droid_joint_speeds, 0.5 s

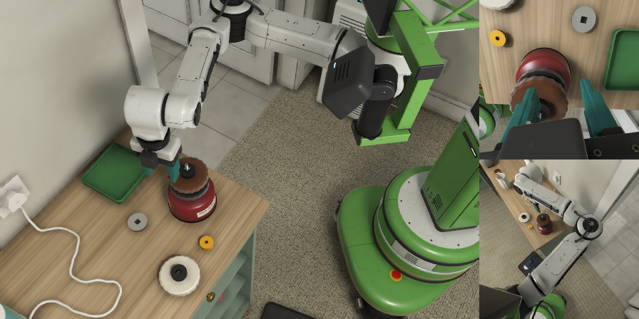R joints 36 92 -83 109 94 -96 10, 845 92 185, 1 0 -100, 89 -45 1, 52. Torso joints 435. Base. Camera 748 694 1080, -8 -56 -82, -99 14 0

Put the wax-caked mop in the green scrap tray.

[0.20, 0.04, 0.10, 0.37, 0.12, -0.03, 0.18, 0.45, 0.000, 0.000, 0.000, 0.000]
